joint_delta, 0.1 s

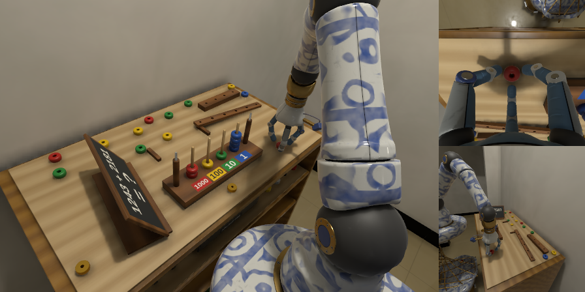R joints 35 39 -20 101 19 43 -125, 366 -362 33, 1 0 -100, 50 86 1, 41, tips 0 -28 146, 25 14 147, -26 15 146. Torso joints 499. Base. Camera 75 305 570, 49 -59 -64, -71 -70 10

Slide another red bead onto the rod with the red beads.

R503506504503503490497491t500505500i496498500m504498500
